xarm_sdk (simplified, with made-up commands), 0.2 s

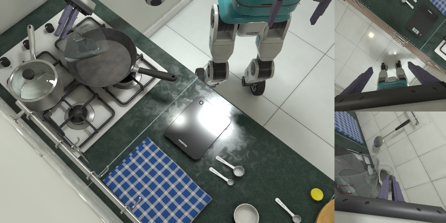R 317 -809 234, 88 -41 -23, -8 -61 78, 10. L 372 -26 326, 0 0 -100, 0 -100 0, 128. Camera 1049 -451 1158, -41 1 -91, 4 100 -1
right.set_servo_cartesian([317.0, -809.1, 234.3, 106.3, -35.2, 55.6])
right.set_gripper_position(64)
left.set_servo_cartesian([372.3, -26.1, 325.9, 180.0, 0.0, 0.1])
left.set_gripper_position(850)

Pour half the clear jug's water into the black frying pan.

right.set_servo_cartesian([318.4, -797.5, 231.7, 104.7, -31.8, 56.8])
right.set_gripper_position(0)
left.set_servo_cartesian([372.0, -25.7, 326.0, 179.9, 0.0, 0.1])
